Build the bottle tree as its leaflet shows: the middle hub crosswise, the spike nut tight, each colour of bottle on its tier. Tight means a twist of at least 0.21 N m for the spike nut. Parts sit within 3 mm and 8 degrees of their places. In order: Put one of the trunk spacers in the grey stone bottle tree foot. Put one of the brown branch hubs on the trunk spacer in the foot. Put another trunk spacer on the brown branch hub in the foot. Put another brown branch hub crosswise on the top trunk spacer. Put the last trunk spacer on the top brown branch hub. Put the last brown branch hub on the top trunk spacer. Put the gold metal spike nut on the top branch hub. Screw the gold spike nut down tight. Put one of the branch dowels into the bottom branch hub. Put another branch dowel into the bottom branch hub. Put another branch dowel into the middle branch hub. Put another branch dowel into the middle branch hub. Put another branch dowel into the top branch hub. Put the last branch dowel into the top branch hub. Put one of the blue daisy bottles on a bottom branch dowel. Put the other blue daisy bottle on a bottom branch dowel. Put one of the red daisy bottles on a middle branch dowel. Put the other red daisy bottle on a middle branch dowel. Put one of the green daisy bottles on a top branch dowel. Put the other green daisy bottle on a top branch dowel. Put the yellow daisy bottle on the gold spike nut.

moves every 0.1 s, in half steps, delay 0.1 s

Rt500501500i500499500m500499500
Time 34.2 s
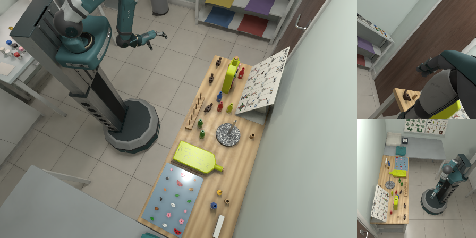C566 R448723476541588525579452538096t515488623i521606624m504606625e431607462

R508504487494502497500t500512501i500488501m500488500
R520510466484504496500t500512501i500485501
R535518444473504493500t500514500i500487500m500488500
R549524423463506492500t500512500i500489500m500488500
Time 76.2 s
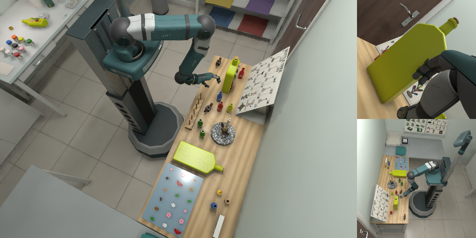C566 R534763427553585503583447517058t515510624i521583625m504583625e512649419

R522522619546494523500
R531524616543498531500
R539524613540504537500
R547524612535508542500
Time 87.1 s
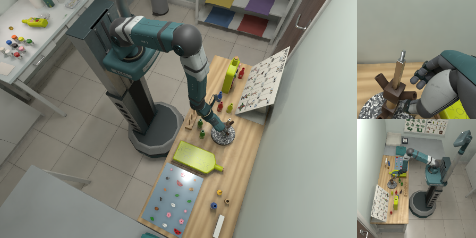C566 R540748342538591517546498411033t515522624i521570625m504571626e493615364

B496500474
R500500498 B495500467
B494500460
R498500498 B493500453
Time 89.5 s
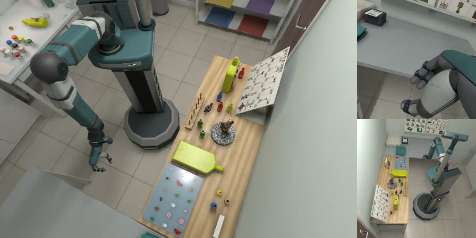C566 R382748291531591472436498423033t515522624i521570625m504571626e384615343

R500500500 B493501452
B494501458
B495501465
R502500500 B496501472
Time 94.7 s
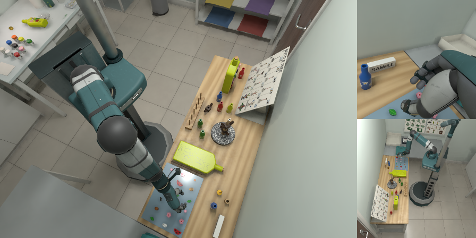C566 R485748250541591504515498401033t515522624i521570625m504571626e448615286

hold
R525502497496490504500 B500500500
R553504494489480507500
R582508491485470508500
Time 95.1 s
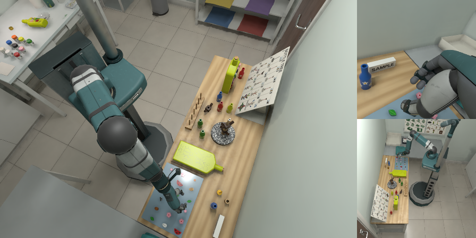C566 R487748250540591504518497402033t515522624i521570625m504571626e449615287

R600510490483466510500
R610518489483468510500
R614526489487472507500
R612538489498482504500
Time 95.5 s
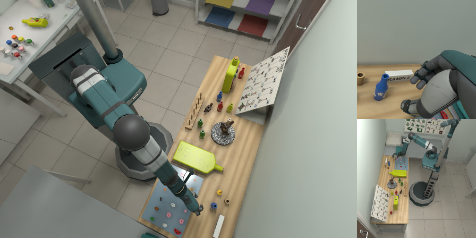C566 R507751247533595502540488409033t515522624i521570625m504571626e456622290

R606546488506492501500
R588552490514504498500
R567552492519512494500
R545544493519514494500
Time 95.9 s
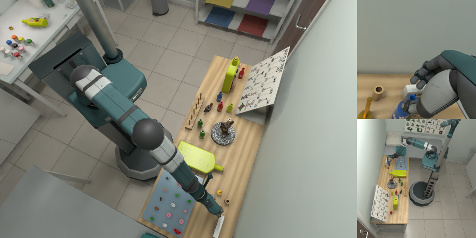C566 R529761245531595507547492412033t515522624i521570625m504571626e463637294

R529532495515512496500
R512516497508508497500
hold
hold
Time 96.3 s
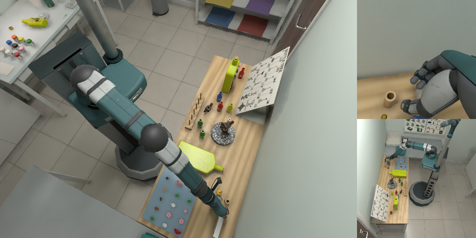C566 R536768245534593515539500408033t515522624i521570625m504571626e465648295

R500500498
hold
R508510503500498500500
R523528511500496500500
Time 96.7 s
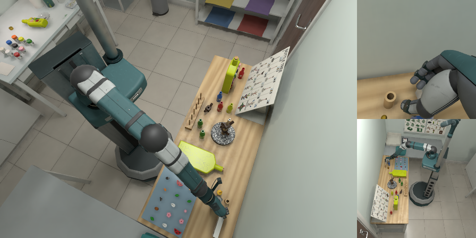C566 R536768244534593515539500408033t515522624i521570625m504571626e465648295

R532546516500494500500
R533554514
R525552511500496498500
R515544508
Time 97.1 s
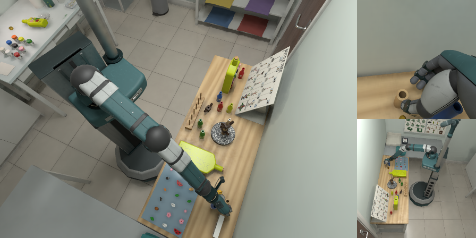C566 R542776247533593516542501409033t515522624i521570625m504571626e465660298

R507528505
R504512502
hold
hold
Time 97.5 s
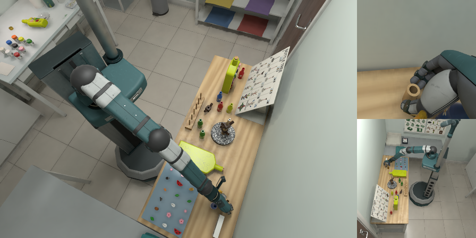C566 R544783248534593517543500410033t515522624i521570625m504571626e464670300

hold
Rt500505500i500496500m500494499
hold
Ri500496500m500495500
Rt500504500i500496500m500496500
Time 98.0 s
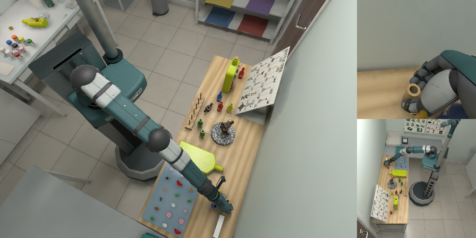C566 R544783248534593516543500410026t515526624i521567625m504567625e464670300

Ri500496500m500496500
Rt500504500i500495500m500495500
Rt500499500i500495500m500495500
Rt500502500i500499500m501500500
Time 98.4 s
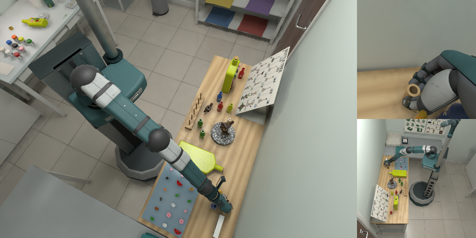C566 R544783248534593516543500410019t516529624i521563625m504562625e464670300

Rt500508498i499497499m500500499
Rt501514496i499495497m500499498
R500484500t501513496i499493497m500497498
R500456498t501512497i500491498m500495499
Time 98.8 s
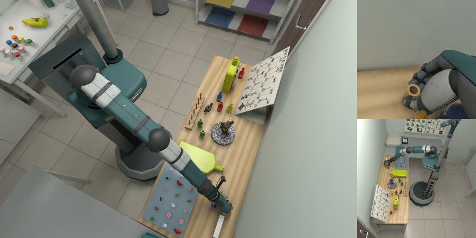C566 R544783248534593516543500410017t515530624i521563625m504562625e464670300

R496424502498498502500i500491498
R487400509496496502500
R474386519496496502500
R458384531
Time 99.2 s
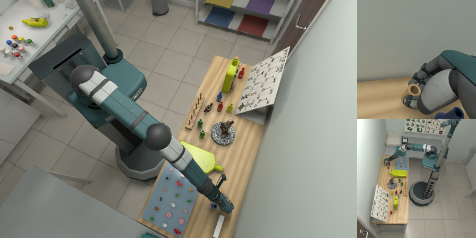C566 R543768249534593515544499410016t516531624i521562625m503561625e467651298

R447386540
R443388544504502500500
R445394542504504500500
R449404538
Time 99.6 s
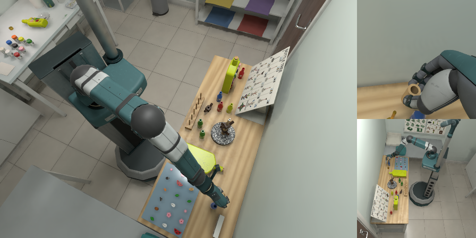C566 R532744256534593514544498410016t516531624i521562625m503561625e464620300

R460424532504502502500
R473446523
R484468514
hold
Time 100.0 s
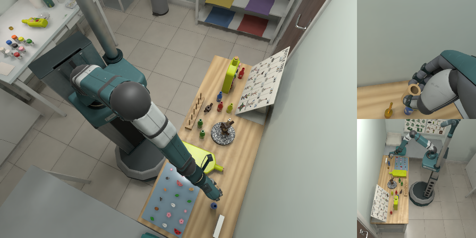C566 R523727262534593515543499410016t516531624i521562625m503561625e458602304

R500498502
hold
hold
B500500498
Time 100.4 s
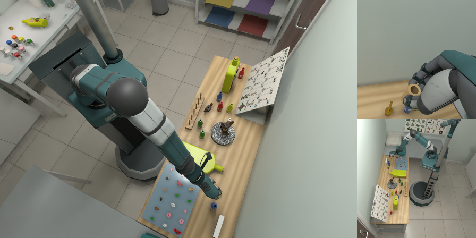C566 R522725263534593516543500410016t516531624i521562625m503561625e457600305

B499500490
B499500479
B498500468
R498500498 B498500458
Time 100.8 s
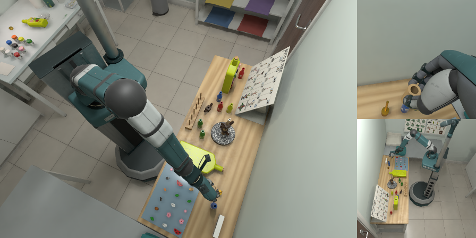C566 R519725260534593515540500408016t516531624i521562625m503561625e455600303

B497500449
B496500441
R498500500 B496500434
B496500428
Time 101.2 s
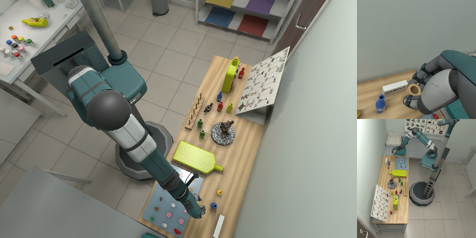C566 R503725243536593510526500404016t516531624i521562625m503561625e445600295

R498500498 B495500423
B495500421
B495500419
Rm501495497 B495500419
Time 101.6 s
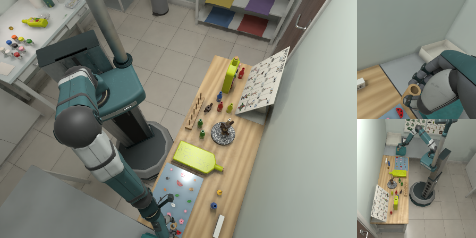C566 R472725221537593501504500400016t516531624i521562625m503561625e428600286

B495500420
B495500424
B496500429
B496500435
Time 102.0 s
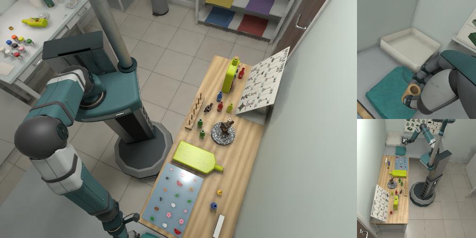C566 R436725207536593493481500402016t516531624i522562625m504561625e408600280

B496500442
R500498500 B497500452
B498500461
R502500500 B498500471
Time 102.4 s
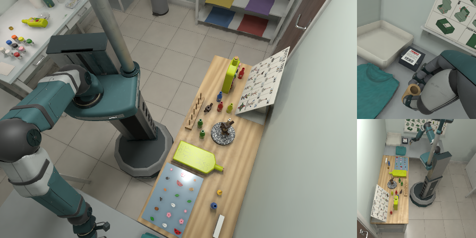C566 R407725203535593487464500407016t516531624i522562625m504561625e393600279

B498500482
R502500500
B493500499
B482500501
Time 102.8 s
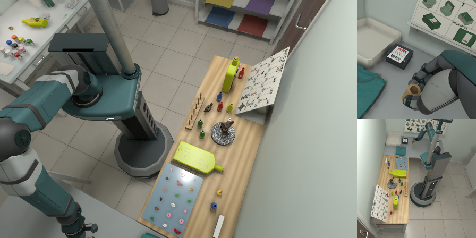C566 R398725202534593484458500409016t516531624i522562625m504561625e388600279

B469500500
B458500498
B449500498
B442500498
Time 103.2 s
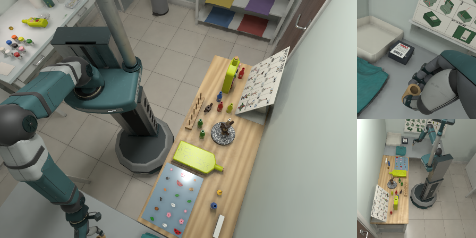C566 R399725214534593485459500409016t516531624i522562625m504561625e389600291

B437500498
B435500499
B437500500
R500500500 B441500500
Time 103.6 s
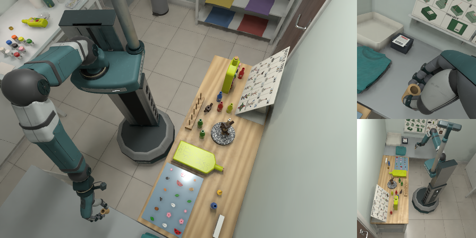C566 R400725241534593485459500409016t516531624i522562625m504561625e390600317

B448500500
B456500500
B467500500
B479500500
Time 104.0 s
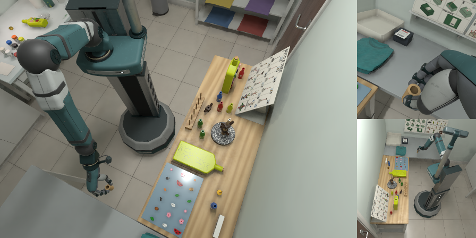C566 R401725264534593484459500409016t516531624i522562625m504561625e391600340

hold
B501500506
B504500515
Rm500496499 B506501524
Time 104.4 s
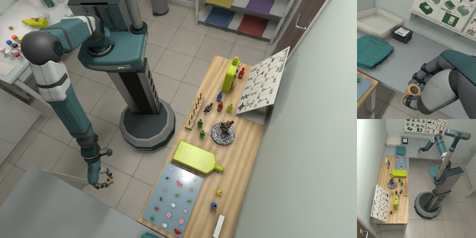C566 R401725269534593484459500409016t516531624i522562625m504561625e391600345

R504498502 B508501532
B509501539
B511501546
B513501553
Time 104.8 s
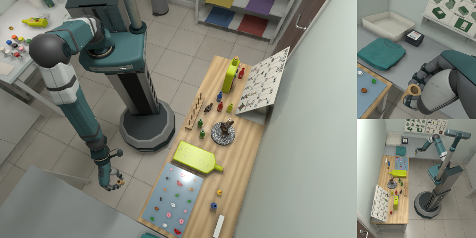C566 R416725267535593488467500406016t516531624i522562625m504561625e399600343

R502500502 B515501560
B516501565
B518502570
R500500500500500500500 B519502575
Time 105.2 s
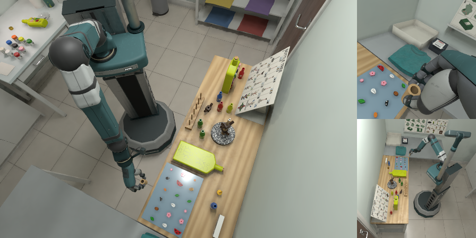C566 R445725268537593494484500401016t516531624i522562625m504561625e415600340

B520502577
B520502579
B520502581
B521502582
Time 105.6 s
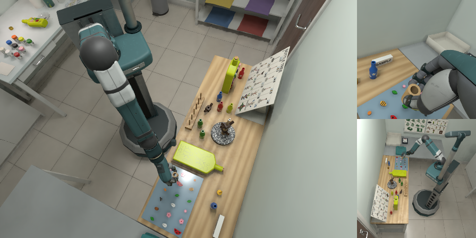C566 R482725277537593503507500400016t516531624i522562625m504561625e436600340

R502498502 B521502583
B521502582
B520502580
B519502577
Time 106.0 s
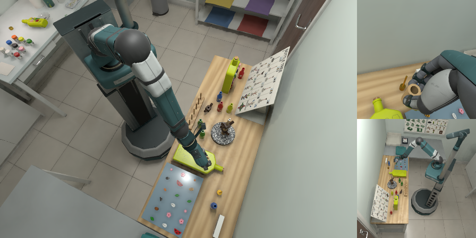C566 R519725296535593512532500405016t516531624i522562625m504561625e459600345

R500500500 B518502573
B517502569
B516502564
R498500500 B515502559
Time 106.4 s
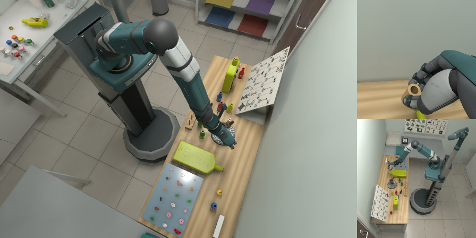C566 R547725321532593520552500415016t516531624i522562625m504561625e477600355

B513501552
B511501545
B509501538
R500498500 B508501531
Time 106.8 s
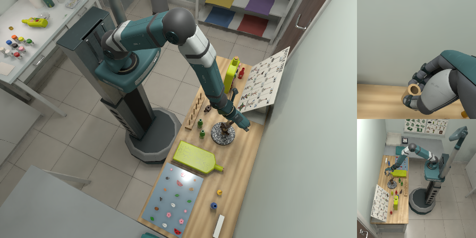C566 R563725341528593524565500424016t516531624i522562625m504561625e489600364

R500498498 B505501522
B503501513
R498500498
hold
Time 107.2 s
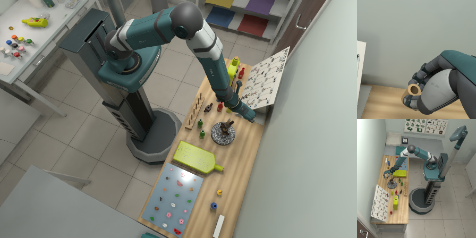C566 R569725350527593526570500428016t516531624i522562625m504561625e493600369

hold
R498498500 B500500500
R482486498500502500500
R464474498
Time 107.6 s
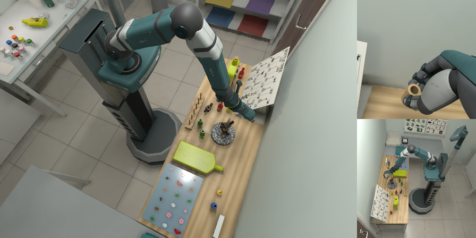C566 R569725350527593526570500429016t516531624i522562625m504561625e493600369

R446460498500504500500
R436452497500506500500
R436454497500506500500
R442462497500506500500
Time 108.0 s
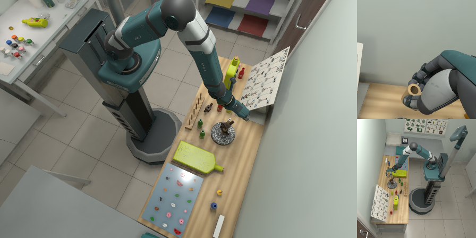C566 R558717350528593525568500426016t516531624i522562625m504561625e486590369

R460484497
R478506499
R492510499
hold
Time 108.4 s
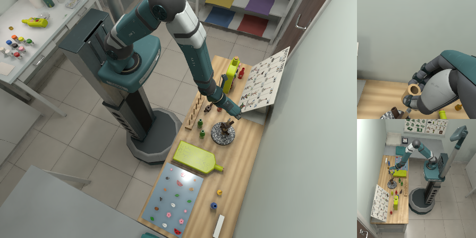C566 R549713349529593524566499425016t516531624i522562625m504561625e481585369

hold
hold
R497508494497496506500
R495516487493490509500
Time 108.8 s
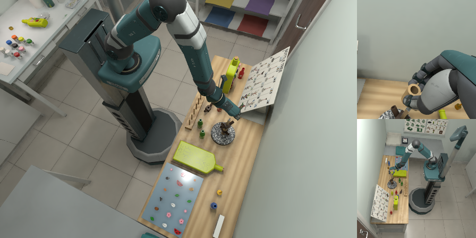C566 R549714349528593524566500425016t516531624i522562625m504561625e481585369

R493516487493490509500
R495512491493492507500
R496506496
hold
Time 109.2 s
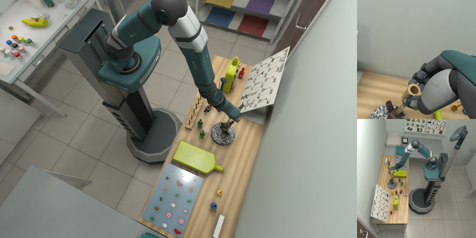C566 R548717347521595521570500429016t516531624i522562625m504561625e482587367

hold
hold
R500514498
R502528498
R502536500
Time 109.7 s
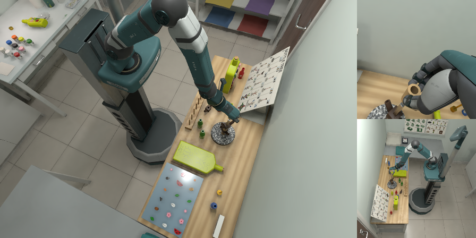C566 R547718346521596521571500429016t516531624i522562625m504561625e483587367

R500534500498498500500
R498532500
R500530500
R500536500
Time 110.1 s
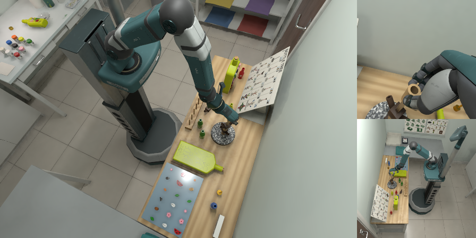C566 R547725346520596520571500430016t516531624i522562625m504561625e487593365

R498544500
R500550500
R500552500
R500544500
